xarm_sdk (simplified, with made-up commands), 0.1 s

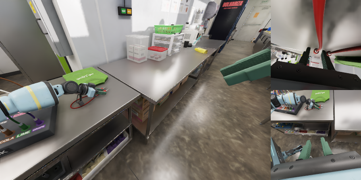R 391 -208 1191, 33 61 -72, 88 -47 0, 32. L 721 233 885, 60 -55 -59, 68 73 0, 36. Base. Head 0 37. Camera 214 0 1284, 80 0 -60, 0 -100 0
right.set_servo_cartesian([391.4, -207.6, 1191.4, 180.0, -44.2, 61.7])
right.set_gripper_position(250)
left.set_servo_cartesian([720.7, 233.3, 885.2, 179.7, 54.1, 137.1])
left.set_gripper_position(281)
base.move(0.0, 0.0, 0.0)
head.move(0.0, 37.2)

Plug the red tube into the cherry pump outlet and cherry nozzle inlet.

right.set_servo_cartesian([392.0, -207.4, 1191.4, 180.0, -44.1, 61.5])
left.set_servo_cartesian([720.7, 233.5, 883.2, 179.7, 53.8, 137.1])
base.move(-0.1, 0.3, 0.0)
head.move(-0.1, 37.2)
